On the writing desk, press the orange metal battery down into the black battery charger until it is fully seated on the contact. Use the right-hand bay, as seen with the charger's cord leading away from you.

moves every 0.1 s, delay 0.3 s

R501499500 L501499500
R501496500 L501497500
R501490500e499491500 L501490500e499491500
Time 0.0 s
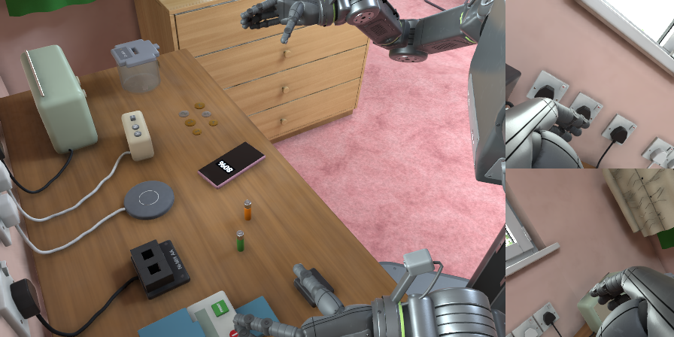C544 R507597450435526429424486564080t513490603i518589604m503590605r489590602l476588586e600635505 L507614317430523568570503571080t513510603i518411604m503411605r489410602l476412586e613653311

R501481500e500482500 L501481500e499482500
R501473500e500474500 L501473500e499474499
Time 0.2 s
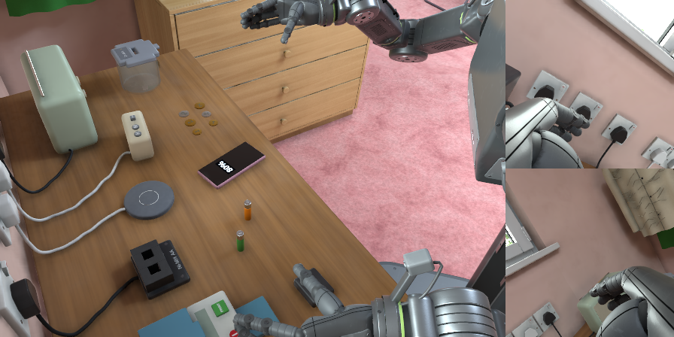C544 R507597450435526429424486564080t513490603i518589604m503590605r489590602l476588586e600635505 L507614317430523568570503571080t513510603i518411604m503411605r489410602l476412586e613653311

R502471500e499472500 L501471500e499472499
R501474500e501474500 L501473500e501473500
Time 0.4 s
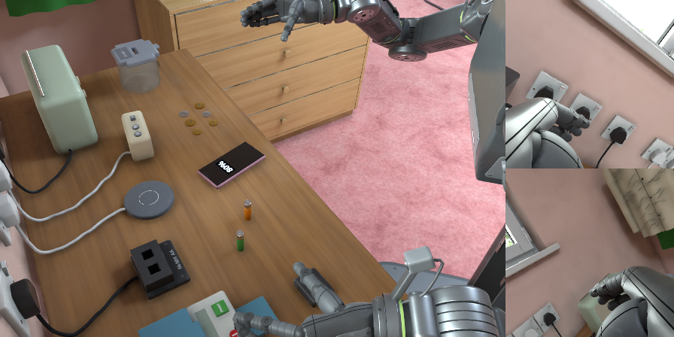C544 R507594450435526429424486564080t513490603i518589604m503590605r489590602l476588586e600632505 L507612317430523568570503571080t513510603i518411604m503411605r489410602l476412586e613651310

R501481500e502480499 L501481500e502478502
Re502489499
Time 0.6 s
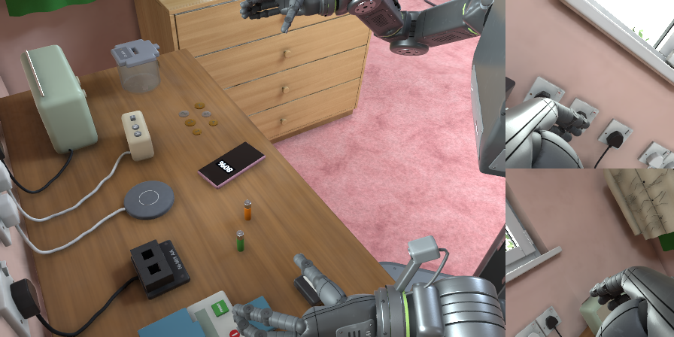C544 R507589450435526429424486564080t513490603i518589604m503590605r489590602l476588586e599627505 L507607317430523568570503571080t513510603i518411604m503411605r489410602l476412586e613646310

hold
hold
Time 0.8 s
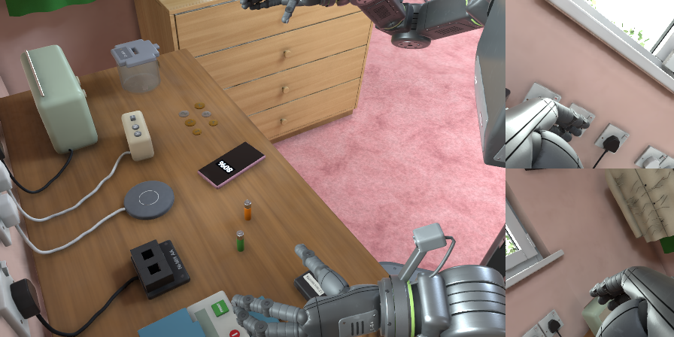C544 R507586450435526429424486564080t513490603i518589604m503590605r489590602l476588586e600623505 L507603317430523568570503571080t513510603i518411604m503411605r489410602l476412586e613642310

hold
hold
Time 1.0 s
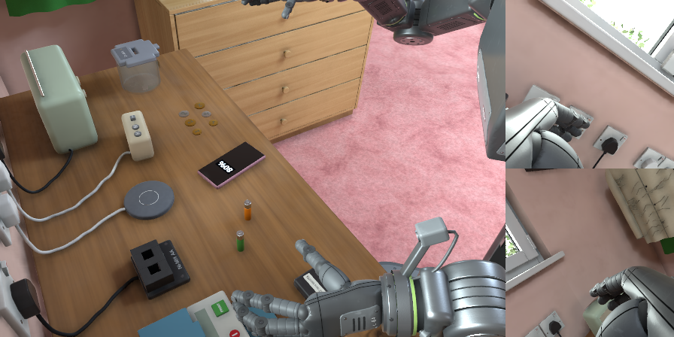C544 R507585450435526429424486564080t513490603i518589604m503590605r489590602l476588586e600622505 L507602317430523568570503571080t513510603i518411604m503411605r489410602l476412586e613640311

Li499500500m500510501r500506501l500501500
Li497500500m500536490r500528499l501515506
Li496500500m501549469r501552479l504541500
Li496500500m502536462r502547457l506552478
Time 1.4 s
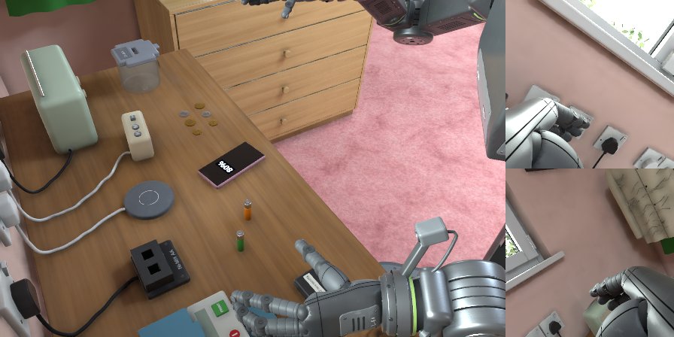C544 R507585450435526429424486564080t513490603i518589604m503590605r489590602l476588586e600622505 L507602317430523568570503571080t513510603i518411604m503411605r489410602l476412586e613640311

Lm501516472r500525460l504536462
hold
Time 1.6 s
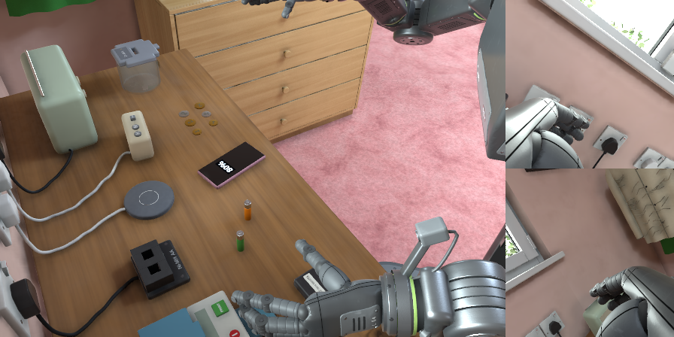C544 R507585450435526429424486564080t513490603i518589604m503590605r489590602l476588586e600622505 L507602317430523568570503571074t513510603i516411604m503437601r490430603l477422590e613640311

Lm500502494l500500485
Lm500500496r501500498l501500496
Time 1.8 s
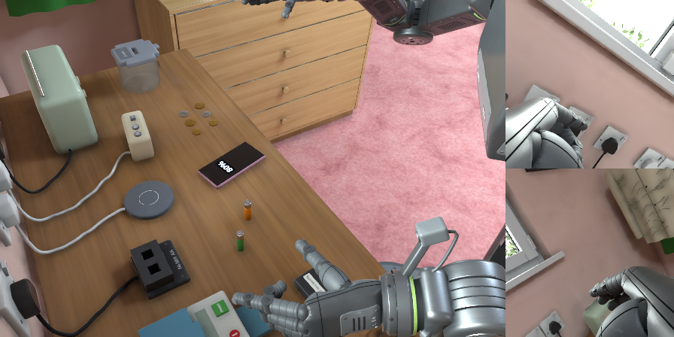C544 R507585450435526429424486564080t513490603i518589604m503590605r489590602l476588586e600622505 L507602317430523568570503571062t513510603i513411604m505461572r490466571l482463576e613640311

L497500503499500499500t500495501i500509501r501499496l501500496
L488502509497501497500t500490501i500515501
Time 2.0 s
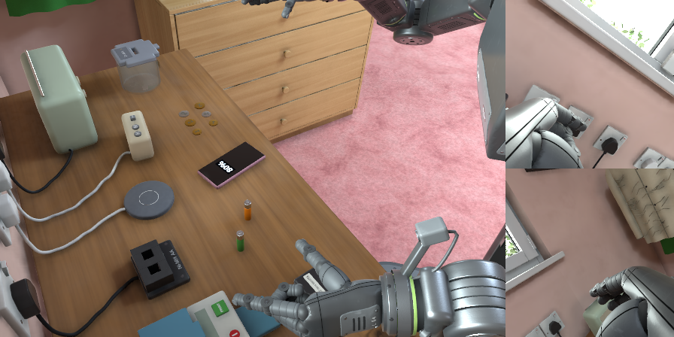C544 R507585450435526429424486564080t513490603i518589604m503590605r489590602l476588586e600622505 L507602317430523568570503571061t513511603i513411604m505463567r491467560l482468557e613640311

L478506517495502493500t500488501i500513501
L470510525492504489500t500489500i500506500
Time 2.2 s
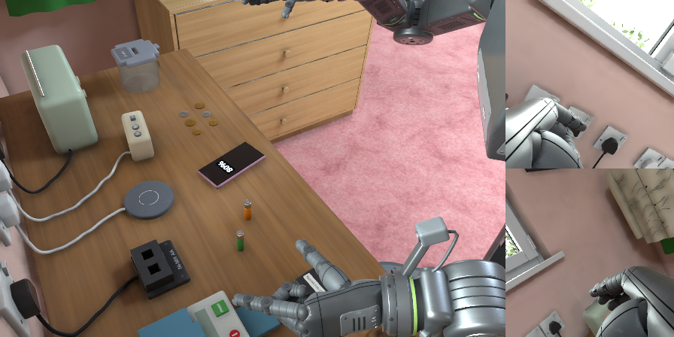C544 R507585450435526429424486564080t513490603i518589604m503590605r489590602l476588586e600622505 L507602317430523568570503571060t513510603i513412604m505463563r492467558l482467553e613641311

L466514533489505486500t500491501i500509501m500500499
L467517542487505484500t500499500i500501500
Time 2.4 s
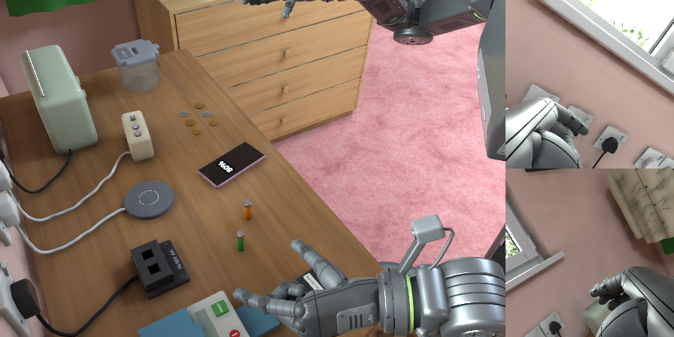C544 R507585450435526429424486564080t513490603i518589604m503590605r489590602l476588586e600622505 L505603319431526568571503571047t513503604i513423605m505463563r492466556l482467550e609641309

L471521549486505484500t500499500e448481473
L480525555488504487500e455484481
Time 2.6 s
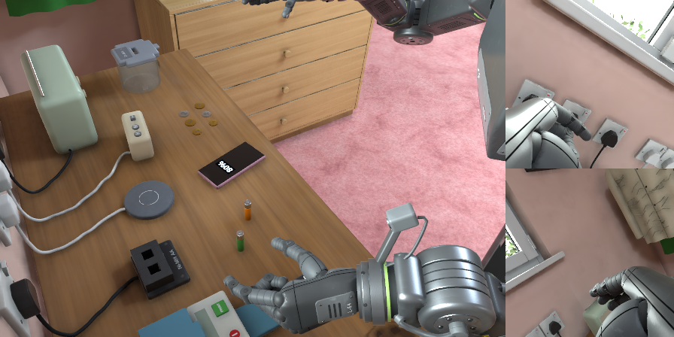C544 R507585450435526429424486564080t513490603i518589604m503590605r489590602l476588586e600622505 L501604322434531568572502569041t513498605i513426605m505463563r492466555l482467550e605641308

L490529558491503491500m500500501e468494496
L502533559494502496500
